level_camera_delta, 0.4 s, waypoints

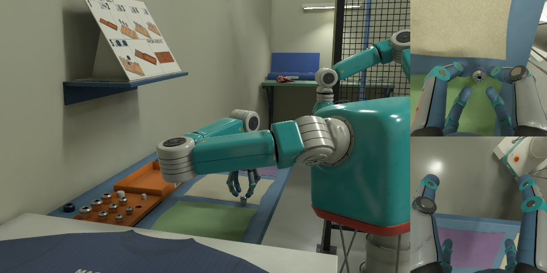R 440 345 1560, 0 100 0, -83 0 -56, 126, tips 0 -73 123, 72 0 123, 0 72 123, -72 0 123. L 111 441 1214, 0 100 0, 89 -1 46, 34, tips 0 24 123, 24 0 123, 0 -24 123, -24 0 123. Base. Camera 488, 0 22 98, 100 1 0

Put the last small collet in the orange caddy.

R500500500 L501518500500500501501t500500500i499500500m500500500r500500500 B500500500
